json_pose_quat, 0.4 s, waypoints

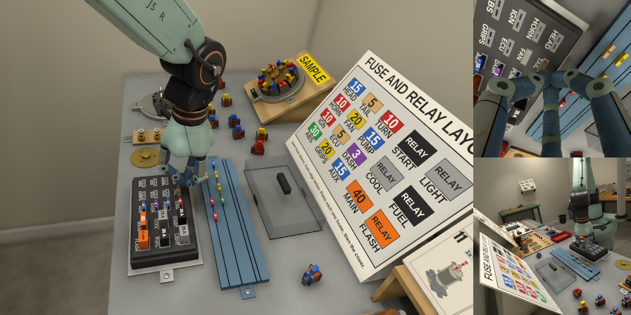R 385 255 73, -7 1 -100, 99 -9 -7, 0, tips 0 -8 146, 6 3 145, -6 2 145. Base. Camera 310 -172 520, 29 69 -66, 95 -31 9
{"arm": {"position": [0.385, 0.255, 0.073], "rotation": [0.025, -0.739, -0.673, 0.023], "gripper": 0.000, "thumb": [0.000, -0.008, 0.146], "index": [0.006, 0.003, 0.145], "middle": [-0.006, 0.002, 0.145]}, "base": [0.000, 0.000, 0.000]}

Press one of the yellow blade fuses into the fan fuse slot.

{"arm": {"position": [0.454, 0.262, 0.059], "rotation": [0.025, -0.739, -0.673, 0.024], "gripper": 0.018, "thumb": [0.000, -0.017, 0.146], "index": [0.015, 0.009, 0.146], "middle": [-0.015, 0.008, 0.146]}}
